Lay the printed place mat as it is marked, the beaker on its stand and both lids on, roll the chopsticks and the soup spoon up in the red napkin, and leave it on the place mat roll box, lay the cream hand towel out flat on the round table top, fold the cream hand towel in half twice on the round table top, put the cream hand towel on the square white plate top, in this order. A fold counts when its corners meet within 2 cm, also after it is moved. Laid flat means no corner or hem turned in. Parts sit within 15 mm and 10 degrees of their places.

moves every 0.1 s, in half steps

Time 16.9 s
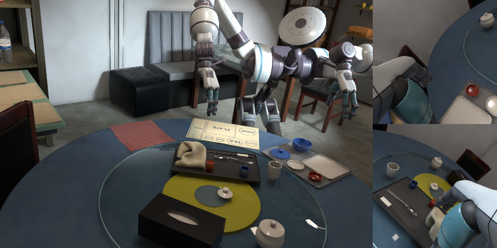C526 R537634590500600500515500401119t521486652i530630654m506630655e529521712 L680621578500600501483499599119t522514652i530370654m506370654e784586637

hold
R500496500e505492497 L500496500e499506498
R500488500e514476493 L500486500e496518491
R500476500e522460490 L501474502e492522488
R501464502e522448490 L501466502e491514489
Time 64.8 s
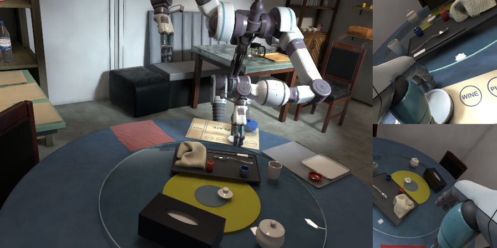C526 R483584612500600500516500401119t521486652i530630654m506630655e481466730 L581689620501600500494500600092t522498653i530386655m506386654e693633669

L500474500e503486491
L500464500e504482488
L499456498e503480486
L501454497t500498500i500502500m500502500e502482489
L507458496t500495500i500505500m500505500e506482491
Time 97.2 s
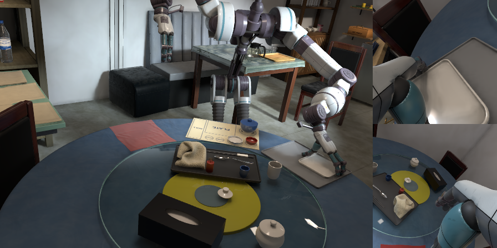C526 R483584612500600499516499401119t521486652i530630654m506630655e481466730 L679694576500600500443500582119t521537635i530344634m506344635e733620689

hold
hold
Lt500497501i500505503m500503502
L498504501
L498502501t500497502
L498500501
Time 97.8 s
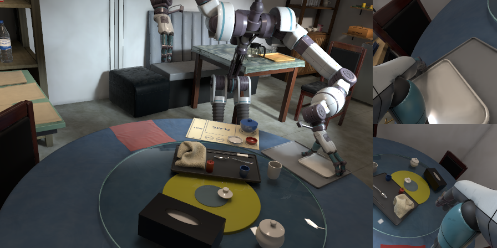C526 R483584612500600499516499401119t521486652i530630654m506630655e481466730 L679694576500600500443500582119t521538635i530344634m506344636e733620689

L499498503
L501496502
L500494500
L500492500t500497502
L500492500
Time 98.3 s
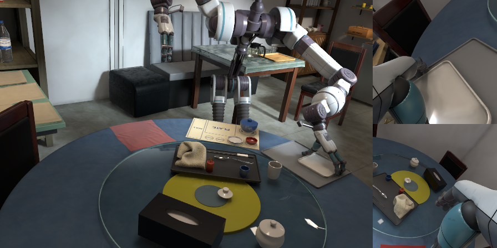C526 R483584612500600499516499401119t521486652i530630654m506630655e481466730 L679693576499600500444499583119t521537636i530346636m506347637e733619689

L500494500m500501501
L500494500
Lt500498501i500502501
L500496500
Lt500498501i500502501m500501500
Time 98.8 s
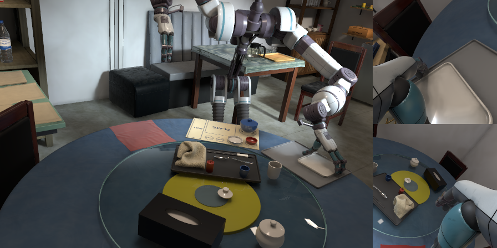C526 R483584612500600499516499401119t521486652i530630654m506630655e481466730 L679692576500600500444500583119t522534638i530349637m506348638e734619689

Lm500501501
Lt500498502i500502502m500501501
Lt500501499i500500501
Lt500501499
Lt500501500
Lt500499501i500501500
L500498500t500499502i500502501
L500496500i500501500
L500494500
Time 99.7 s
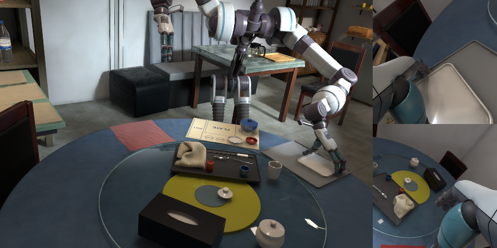C526 R483584612500600500516499401119t521486652i530630654m506630655e481466730 L679691576500600500444500583119t522533640i530350638m506349639e734619689

L500496500
L500496500i500500501
Lt500504498i500497499m500500501
L500498500t500500501i500501502m500503504
Lt500499501i500503503m500504504
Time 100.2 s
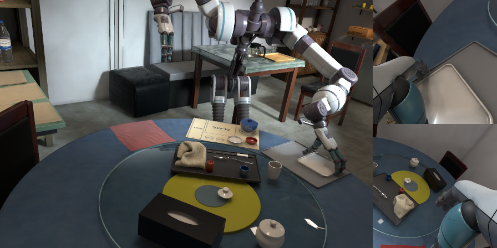C526 R483584612500600500516499401119t521486652i530630654m506630655e481466730 L679690576499600500444500583119t522534640i530349638m506349640e734618689

Lt500497502i500504504m500505504
Li500505504m500503502
Li500505504m500500499
Lt500499500i500501500m500500499
Lt500497501
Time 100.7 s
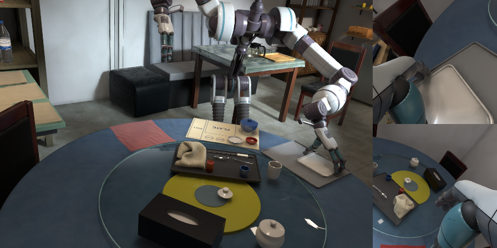C526 R483584612500600500516499401119t521486652i530630654m506630655e481466730 L679690576500600500444500583119t522531642i530353643m506352642e734618689

L500500500500500500500t500498501m500501501
L500496500t499501499
L502494499t499502499
L502490499
L500484500
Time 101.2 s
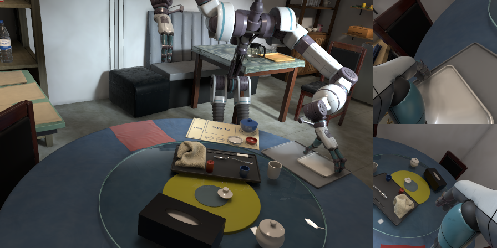C526 R483584612500600500516500401119t521486652i530630654m506630655e481466730 L679689576500600500444500583119t521531641i530353642m506353643e734618689

L500476500
L500472500
L502468499
L500464500
L500462500
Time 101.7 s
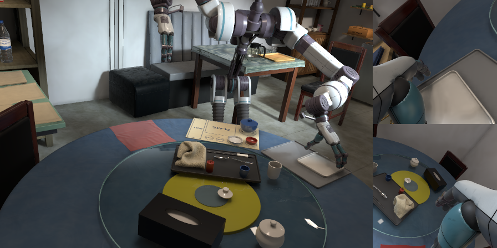C526 R483584612500600500516499401119t521486652i530630654m506630655e481466730 L679682576500600500444500583119t521532641i530353642m506353643e736616688

L499462498e508480495
L500470500
L500478500
hold
hold
